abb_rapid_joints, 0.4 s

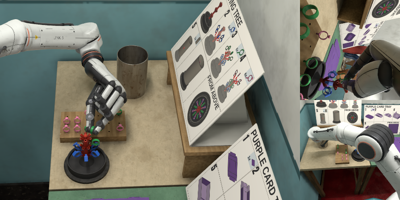R joints -16 48 70 -113 140 4, 592 -60 122, -75 -53 -40, 54 -84 9, 0, tips 21 56 177, 23 74 179, 9 64 89, -14 61 79, -31 59 72. Torso joints 455. Base. Camera 134 -906 1157, 44 57 -69, 83 -56 6
MoveAbsJ [-15.9,48.3,70.5,-113.4,140.1,3.6], vmax, fine, tool0;
g_MoveTo 0.0;
Set_thumb [21.5,56.2,176.5];
Set_index [23.4,73.9,178.6];
Set_middle [8.9,64.0,88.6];
Set_ring [-14.3,60.8,79.4];
Set_little [-31.1,59.1,72.1];
Set_torso [454.8];
Set_base [0.0,0.0,0.0];

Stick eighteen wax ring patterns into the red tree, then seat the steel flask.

MoveAbsJ [-15.2,47.3,71.0,-109.7,138.4,7.7], vmax, fine, tool0;
g_MoveTo 0.3;
Set_thumb [23.3,65.0,173.8];
Set_index [24.5,66.0,176.0];
Set_middle [8.9,64.1,88.5];
Set_ring [-14.8,60.6,79.6];
Set_little [-30.3,58.6,72.7];
Set_base [-0.2,-0.1,0.0];
